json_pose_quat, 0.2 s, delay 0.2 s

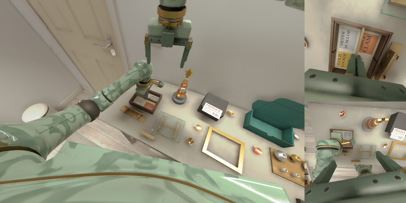R 445 22 323, 0 0 -100, 0 -100 0, 110. L 473 115 46, 0 0 -100, -96 29 0, 3. Base. Camera 121 12 552, 54 10 -84, 18 -98 0
{"right": {"position": [0.445, 0.022, 0.323], "rotation": [0.000, 1.000, 0.000, 0.000], "gripper": 0.110}, "left": {"position": [0.473, 0.115, 0.046], "rotation": [0.002, -0.598, 0.802, 0.000], "gripper": 0.003}, "base": [0.000, 0.000, 0.000]}

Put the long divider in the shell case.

{"left": {"position": [0.473, 0.115, 0.031], "rotation": [0.003, -0.598, 0.802, -0.001], "gripper": 0.000}}
